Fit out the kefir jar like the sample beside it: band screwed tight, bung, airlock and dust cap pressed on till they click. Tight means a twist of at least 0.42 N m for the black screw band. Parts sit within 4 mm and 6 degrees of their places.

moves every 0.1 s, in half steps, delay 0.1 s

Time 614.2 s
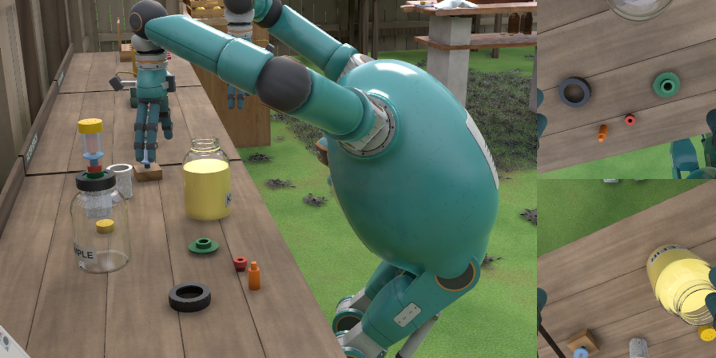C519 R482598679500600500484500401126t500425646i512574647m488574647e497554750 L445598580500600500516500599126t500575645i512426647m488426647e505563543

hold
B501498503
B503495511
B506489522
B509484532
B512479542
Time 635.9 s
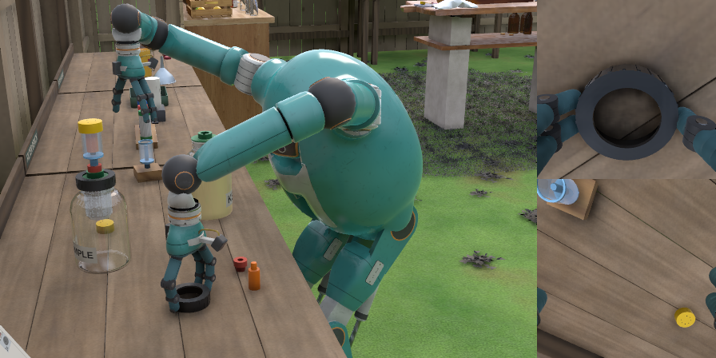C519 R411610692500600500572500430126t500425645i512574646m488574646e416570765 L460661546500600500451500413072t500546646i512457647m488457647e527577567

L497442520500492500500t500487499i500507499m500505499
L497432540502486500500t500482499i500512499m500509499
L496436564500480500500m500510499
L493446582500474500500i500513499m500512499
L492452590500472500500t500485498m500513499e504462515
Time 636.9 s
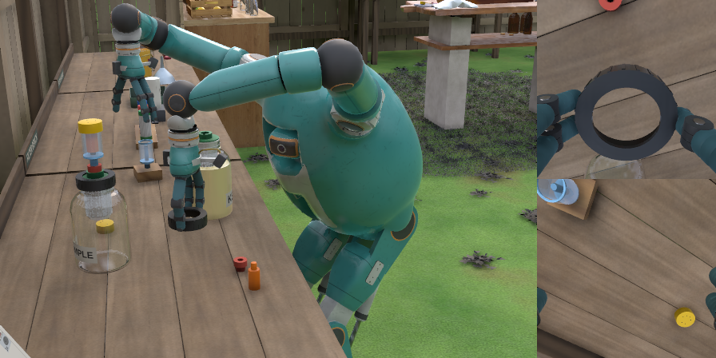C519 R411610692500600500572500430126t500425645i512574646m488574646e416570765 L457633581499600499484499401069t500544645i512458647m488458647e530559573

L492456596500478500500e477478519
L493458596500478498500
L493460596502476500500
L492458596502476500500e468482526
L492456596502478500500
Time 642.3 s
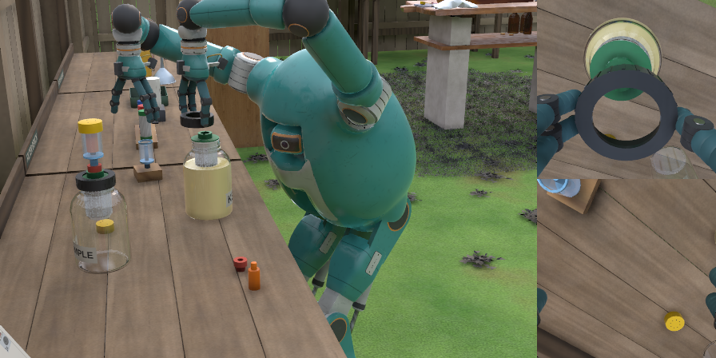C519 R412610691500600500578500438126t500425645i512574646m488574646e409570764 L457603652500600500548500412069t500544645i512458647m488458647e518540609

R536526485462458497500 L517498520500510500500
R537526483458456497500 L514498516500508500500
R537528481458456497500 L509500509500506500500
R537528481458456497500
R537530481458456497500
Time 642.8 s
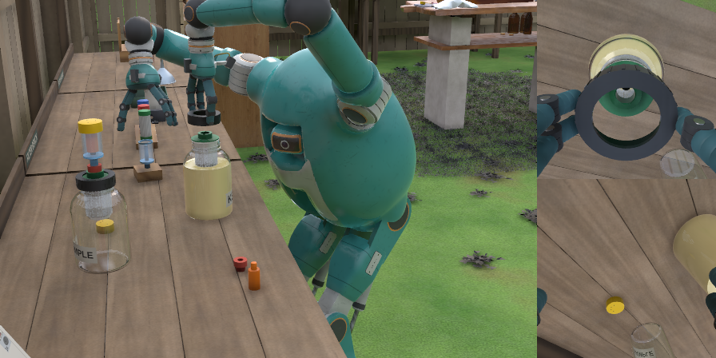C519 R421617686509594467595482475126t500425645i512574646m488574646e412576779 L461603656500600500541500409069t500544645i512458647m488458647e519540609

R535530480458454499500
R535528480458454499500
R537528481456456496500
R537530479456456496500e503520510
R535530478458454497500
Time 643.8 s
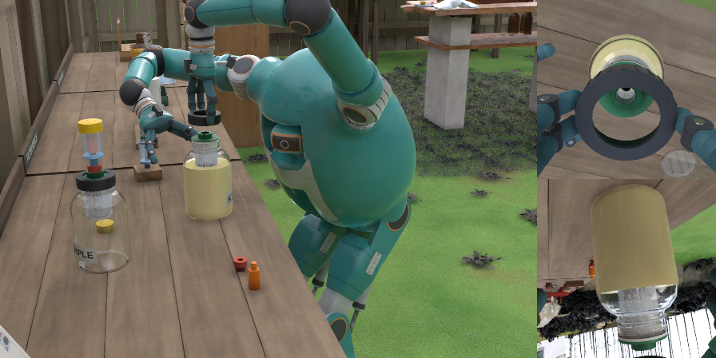C519 R442632673559548436575495565126t500425645i512574646m488574646e411596785 L461603656500600500541500409069t500544645i512458647m488458647e519539609

Re498520498
hold
hold
R509514489 L500516500
R519526478e493534479 L500532500500500498500
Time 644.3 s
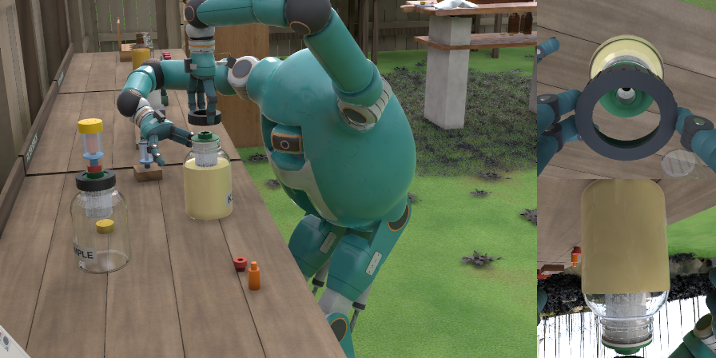C519 R445634672565542437569501572126t500425645i512574646m488574646e410603784 L461603656500600500541500409069t500544645i512458647m488458647e519540609

R524530471e492546469 L500536500
R526532469e494548469 L500534500
R528528469500500500500 L502532502
R528524471 L502530500
R528518471 L500524500
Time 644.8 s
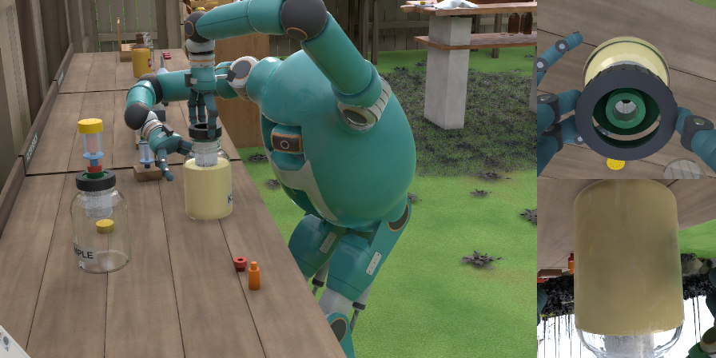C519 R451641665566542437569500572126t500425645i512574646m488574646e408614776 L461612657501600500541500409069t500544645i512458647m488458647e516542608

R528518473 L498518500502504500500
R525516475 L500510500500530500500
R521514481t500505500i500495500m500495500 L500504500500560500500
R511508489t500506500i500494500 L500502500500582500500
Rt500506500i500495500m500495500 L502502500500596500500
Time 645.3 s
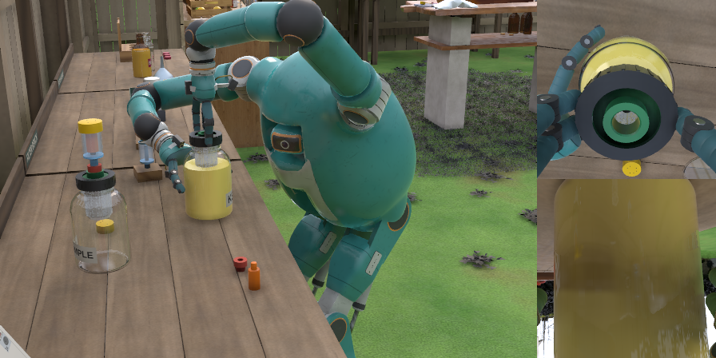C519 R458646658566542437569500572126t500426645i512573647m488573647e407619768 L461616657501600500519500402069t500544645i512458647m488458647e514545606

Rt500504500i500495500m500496500 L502502500500602502500e492524485
Rt500503500i500495500m500495500 L502502500500602500500
Rt500503500i500495500m500495500 L502502500500604500500
Rt500503500i500501500m500496500 L502502500500602500500
Rt500503500i500501500m500501500 L502502500500602500500
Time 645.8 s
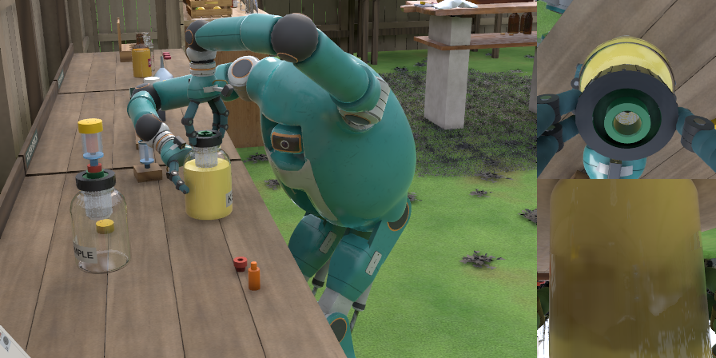C519 R459646658566542437569500572114t500434645i512565646m488565647e407619768 L461616657500600500431500427069t500544645i512458647m488458647e511553602

Rt500503500 L502502500498602500500e491520493
Rt500499500i500499500m500499500 L502502500498604500500
Rt500504501i500494501m500492501 L502502500500604500500
Rt500510502i500489502m500487502 L502502498500602500500
Rt500515503i500487503m500486503 L502502498500602500500
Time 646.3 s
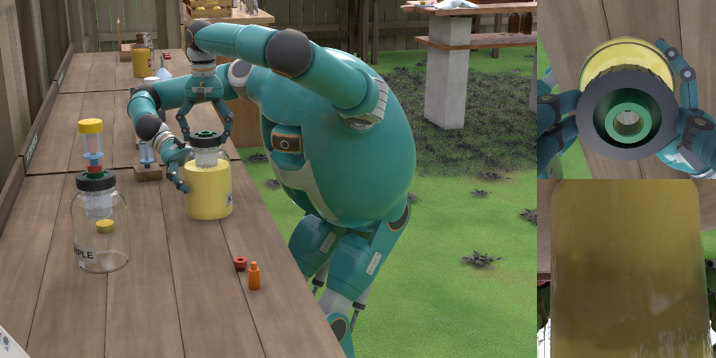C519 R459646658565542437569500572112t500436645i512566646m488565646e407619768 L461616657500600500401500516069t500545645i512458647m488458647e509560599

Rm500487502 L502502500500604500500e493522493
Rt500515502i500488502m500487502 L502504500500604500500
Ri500487502m500486502 L502504498500604502500
L502502498500602500500
L500504500498602500500
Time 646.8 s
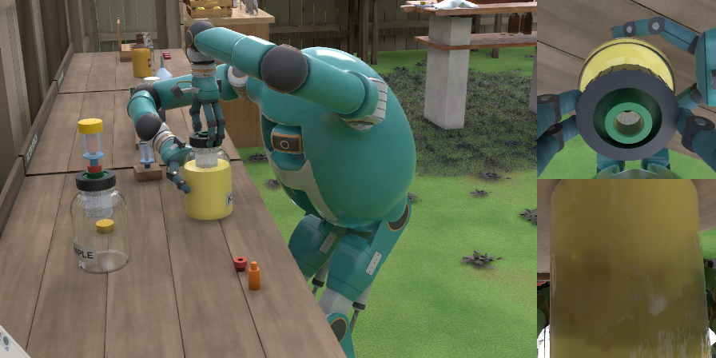C519 R459646658565542437569500572109t500438646i512564647m488564647e407619768 L461616657499600500458500591069t500545645i512459647m488459647e506567597

R500500498 L500504500500604500500e492520497
L502502500500604500500
L504504501500602500500
L504504501500604500500
L504504501500604500500e496508501
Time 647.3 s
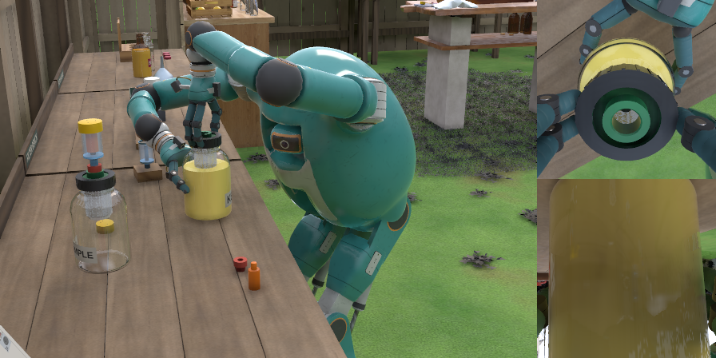C519 R458646657565542437569500572109t500437646i512563647m488563647e407619768 L461617656499600500551500586069t500544645i512458647m488458647e504574596

L502504502498604500500e500496502
L504504503498602500500
Ri500490502m500489502 L504504503500602500500e500500500
L504504503500602500500e502494500
L504504503500592500500
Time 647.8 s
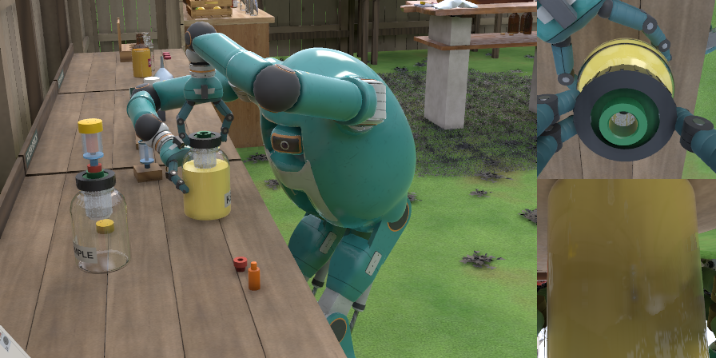C519 R458646657565542437569501572109t500436646i512562647m488562647e407619768 L461617656499600500600501506069t500543645i512457647m488457647e503575596

L503504504500574498500
L501504504500542498500
L503504504500516500500
hold
hold
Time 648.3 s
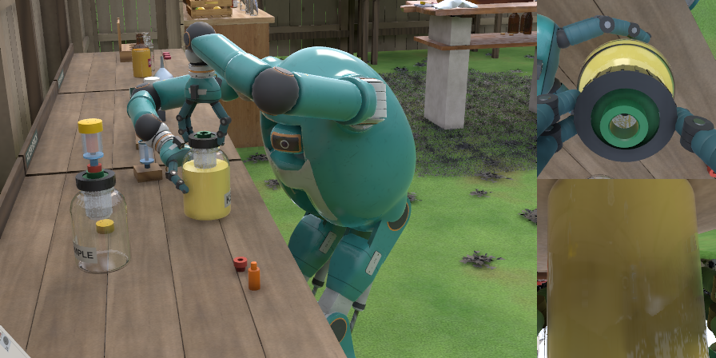C519 R458646657565542437569501572109t500436646i512562647m488562647e407618768 L461617656500600500589500454069t500543645i512457647m488457647e502577596

L503504504500498498500t500489499i500511499m500510499
Lt500496500i500504500m500503500
L503504504500496500500t500501500i500499500m500499500
L503504504500490500500t500502500i500498500m500498500
L501502504500468500500t500503500i500497500m500497500
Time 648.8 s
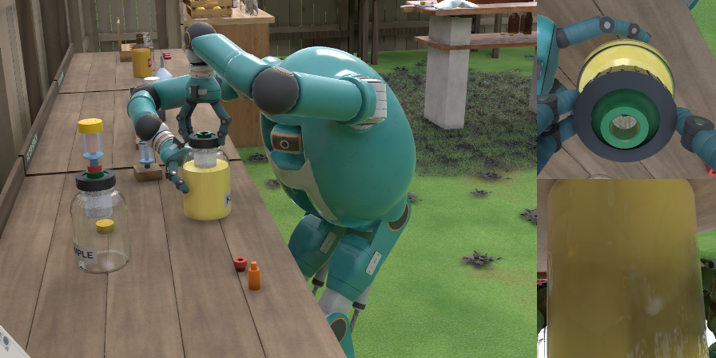C519 R458646657565542437569501572109t500436646i512562647m488562647e407619768 L461617656500600500589500455071t500544645i512456647m488456647e502577596

L502500502500442500500t500504500i500496500m500497500e508482499
L502500500500420500500t500510500i500490500m500490500
L502500500500406500500i500492500m500491500
L500498500502402500500m500495500e512476500
L500498500502402500500
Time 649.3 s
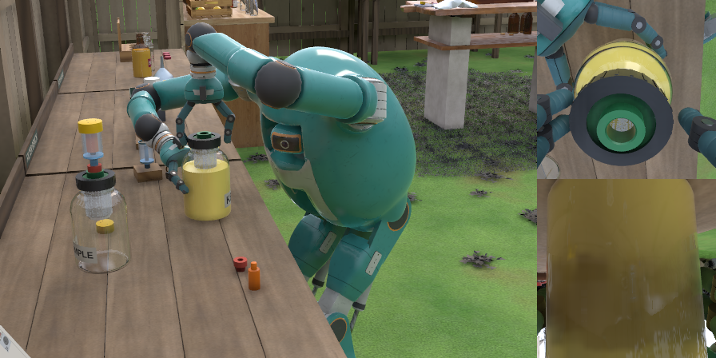C519 R458646657565542437569500572109t500436646i512562647m488561647e407619768 L461617656500600500599500511089t500553645i512448647m488446647e503573596

L502500500500400500500
L502500500500400498500e510476503
L500498500502400500500
L500500500500400500500i500499500
L502500502500402500500e509474507
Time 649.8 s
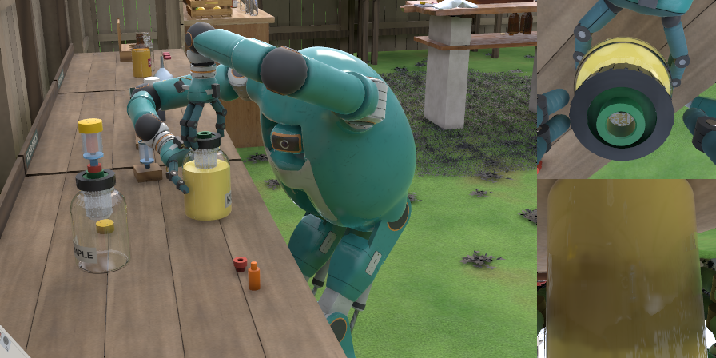C519 R459646657565542437569500572109t500436646i512562647m488561647e407619768 L461617656500600500549500587092t500555645i512446647m488445647e507567597

L500500502500402500500
L500500500500402500500
L500500500502400500500e511474508
L500498502502400500500
L500498502500404500500t500497501i500503500m500504500
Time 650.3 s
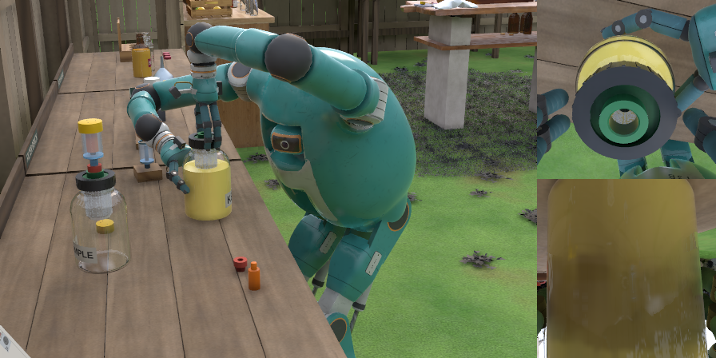C519 R459646657565542437569500572109t500436646i512562647m488562647e407619768 L462617656500600500458500591093t500555645i512446647m488445647e509560598

L500500500500414500500t500496501i500502500m500503500e509476509
L500500500500430500500t500497500i500502500
L500500500500460500500t500497500i500502500m500503500
L500502500500486500500t500491500i500507500m500507500
Lt500499500i500502500m500502500
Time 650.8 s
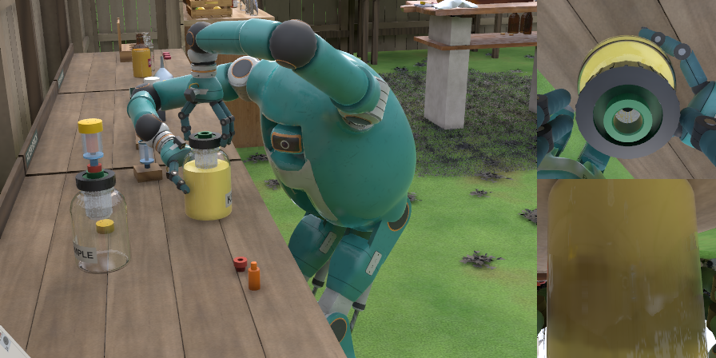C519 R459646657565542437569500572109t500436646i512562647m488562647e407619768 L462617657500600499410500543086t500552646i512448647m488448647e511555601

Lt500503500m500499500
Lt500501500i500503500m500504500
L498498500500500498500t500498500i500504500
L494498499502498498500t500495500
L494498499502496500500t500496500i500505500m500505500
L498500498500496500500t500497500m500505500
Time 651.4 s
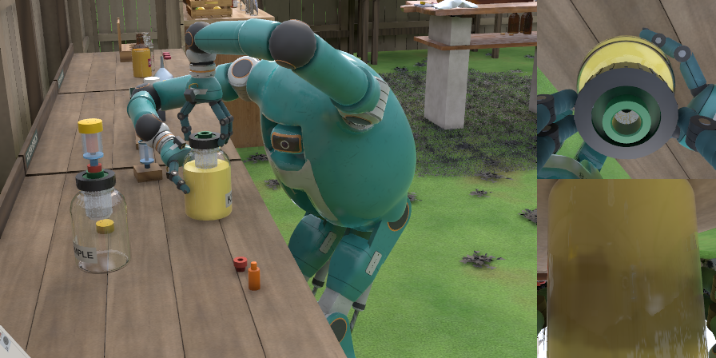C519 R459646657565542437569500572109t500436646i512562647m488562647e407619768 L461617657500600500409500541076t500548646i512454647m488455647e511555601

Li500500499m500501500
L498500500500498500500t500498500i500499500m500499500
L498500502500496500500t500496500
Lt500496500
L498500500500498500500t500496500
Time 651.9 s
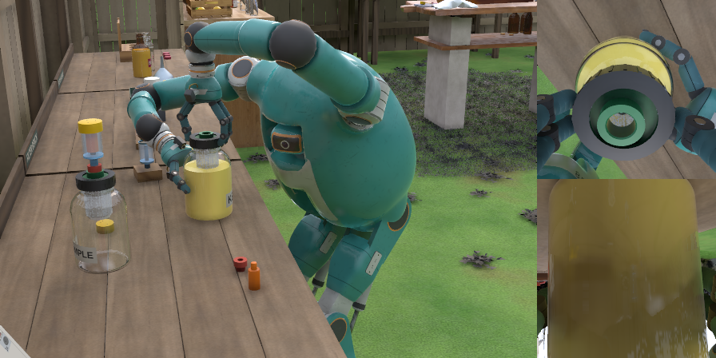C519 R459646657565542437569500572109t500436646i512562647m488562647e407619768 L461617656500600500407500538073t500544646i512453647m488454647e511555601

L500500500500502500500i500503500m500503500
L500500500500528500500t500492499i500508500m500508500
L500500500500560500500t500486498i500512499m500513499
L500500500500584500500i500512499e493518493
L500500500500598500500t500484498i500512499m500513499
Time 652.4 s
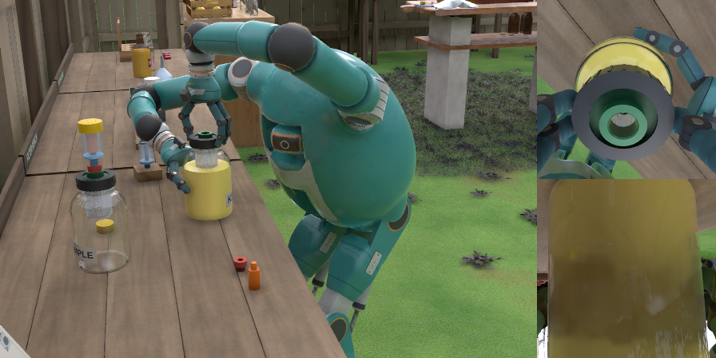C519 R459646657565542437569500572109t500436646i512562647m488562647e407619768 L461617656501600500418500557070t500542646i512455647m488455647e510557600

L500500500498602502500
L498500498500602502500
L498500498500604500500e491522495
L498502498498606500500
R498500500 L498502500498604502500
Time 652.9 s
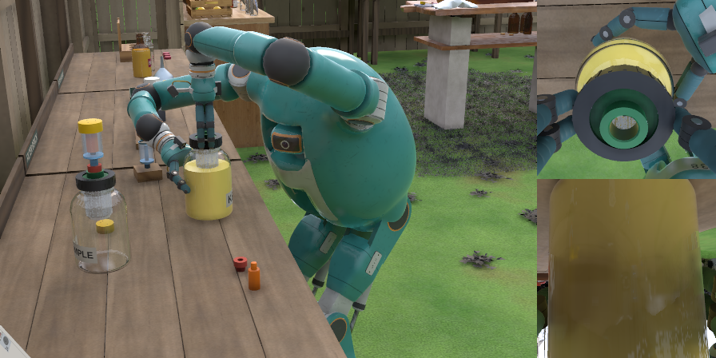C519 R459646657565542437569500572109t500437646i512563647m488562647e407619768 L461617657501600500499500600069t500542646i512455646m488456647e507563598

L498502500500604502500e490522497
L496502497500604500500
L496502499498602500500
L496502499498592502500
L496502499500574502500
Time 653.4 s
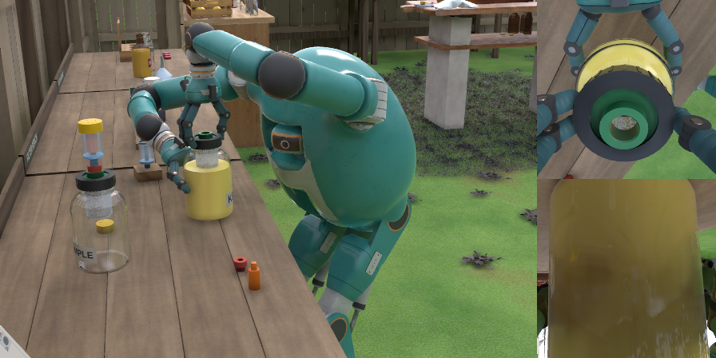C519 R459646657565542437569500572109t500437646i512563647m488562647e407619768 L461617656501600500583500556069t500542646i512456647m488456647e504570597

L498502502500544500500
hold
hold
L498502502500500502500
hold
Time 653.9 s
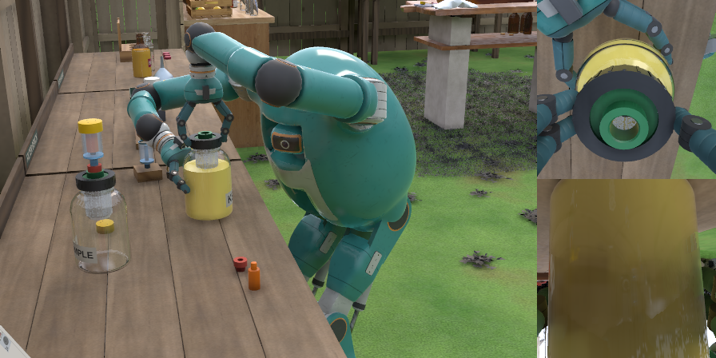C519 R459646657565542437570500572109t500437646i512563647m488562647e407619768 L461617656501600500597499524069t500542646i512455647m488456647e503573596

L498502502500502502500
L498502502500514502500e502496500
L498502502500526502500
L499500504500532502500
L499500504500532500500
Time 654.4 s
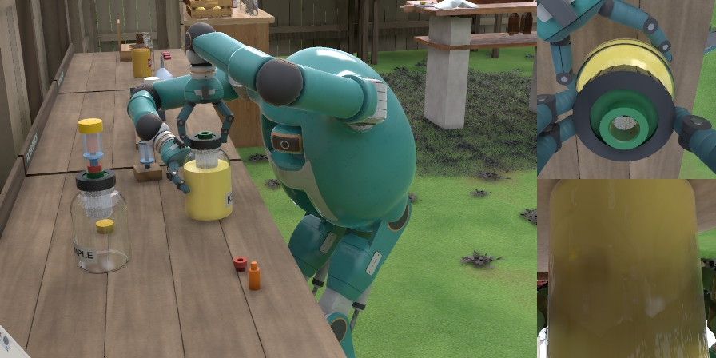C519 R459646657565542437570500572109t500436646i512562647m488562647e407619768 L461617656500600499599500515069t500542646i512456647m488456647e504573596

L497502504500522500500
hold
Rt500517502i500492501m500489501
hold
Rt500521502i500489501m500487501 Lt500488499i500508500m500509500
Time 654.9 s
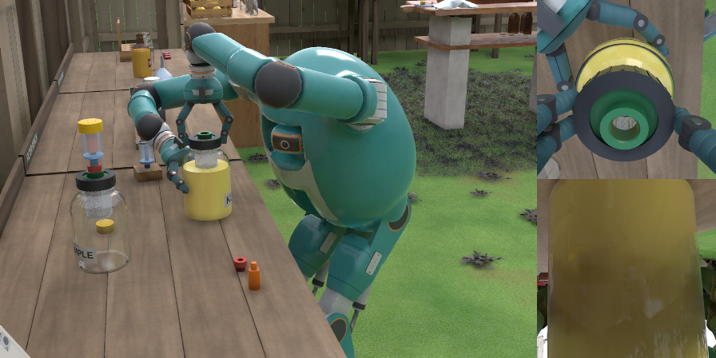C519 R459646657564542436571500571109t500436646i512562648m488562647e407618768 L461617656500600499600500501069t500542646i512456646m488456647e503574596

Rt500531501i500481502m500479502 L499500504t500496500i500503500m500503500
Rt500533501i500480502m500478502 Lt500501500i500499500m500499500
Rt500534500i500479501m500477501 L499500504t500502500i500498500m500498500
L499496504t500502500i500496500m500497500
L500478502t500503500i500495500m500496500
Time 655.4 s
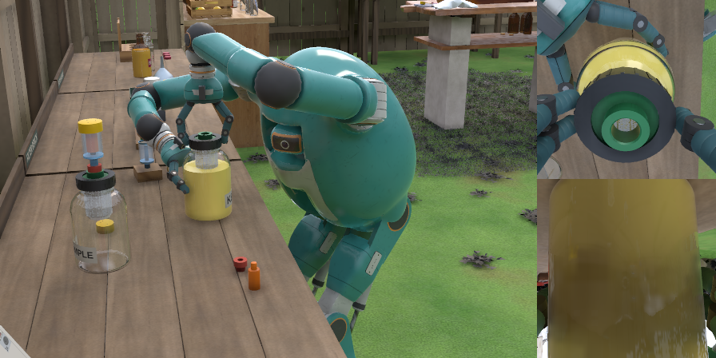C519 R459646657564542436570500571108t500437646i512562647m488562647e407618768 L461617656500600499600500500073t500545646i512455647m488454647e503574596

Rt500525502i500484502m500482502 L500460500t500501500i500505500m500504500
Rt500508501i500495501m500494501 L500450500i500512500m500512500e511460509
R499498504t500499500i500501500m500501500 L503452496500496500500m500512500e519450509
Rt500498500i500502500m500502500 L509476475500492500500t500501500i500512500m500512500e532472488
R496496503t500497500i500503500m500503500 L517506448500484500500t500493500i500503500m500502500
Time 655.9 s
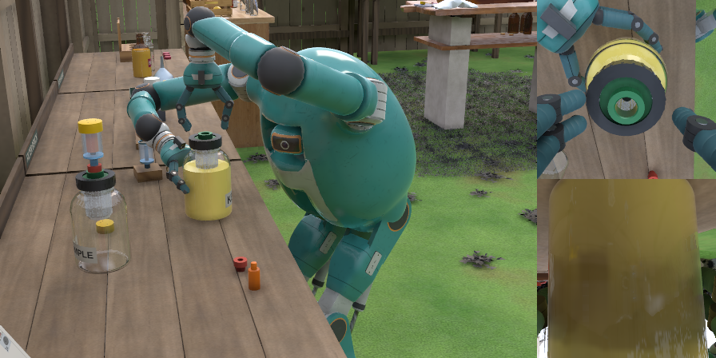C519 R459646657565542437569500572110t500435646i512562647m488562647e407619768 L461607656500600499600500501068t500546646i512461647m488461647e505566598

R486488514t500497500i500504500m500504500e502484518 L522530426500466500500t500481497i500510498m500509498
R472478529t500490500i500509500m500509500 L525540415500450500500t500494500i500503500m500503500
R463468537t500492500i500508500 L530546411500446500500t500495500
R460466541t500501501i500495500m500495500 L530550409500452500500t500496500i500503500m500503500
R458462541t500512500i500488500m500489500e512482544 L528550407500456500500t500483497i500511498m500511498
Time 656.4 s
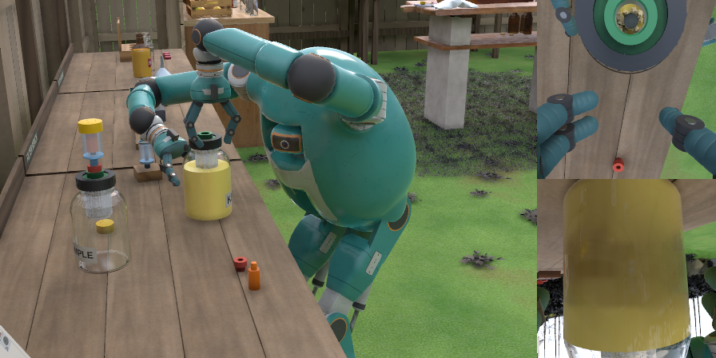C519 R453642663565542437569500572126t500426646i512572647m488572647e408615774 L468615636500600500594500534050t500536645i512469646m488469646e521570586

R458462541502502500500m500489500e515492540 L528548407498456500500t500498500i500501500m500501500
R462466547506504501500t500509499i500490499m500490499e518494545 L530548409498456500500t500502501i500496501m500497501
R465474554512508502500t500507499i500489499m500490499e520482547 L530548409500456498500m500494501
R469482554525520507500t500506500i500489500m500490500e522442551 L530548407500458500500
R471486553539532511500t500507500i500488500m500488500 L530550407498458500500i500499500
